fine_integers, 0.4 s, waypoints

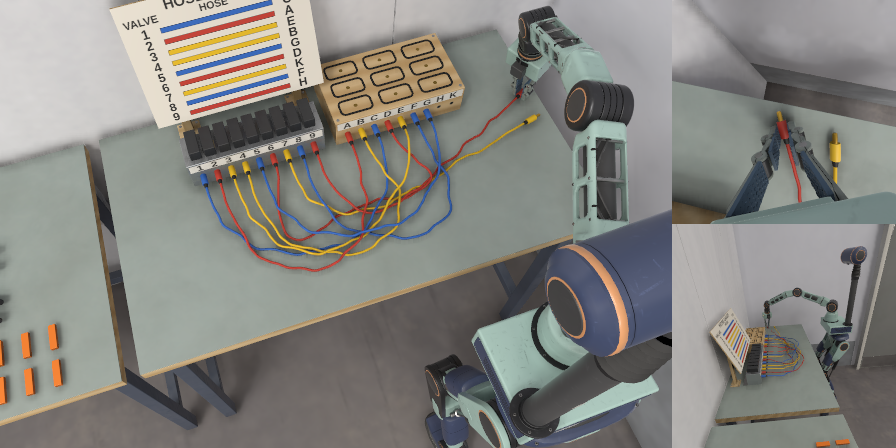R 686 -264 22, 8 -17 -98, -90 -44 0, 15. Base. Camera -152 506 1295, 44 -12 -89, -33 -95 -3
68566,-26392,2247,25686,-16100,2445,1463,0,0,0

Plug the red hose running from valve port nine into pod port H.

68564,-26296,3541,25698,-16032,2343,0,-5,-46,-1
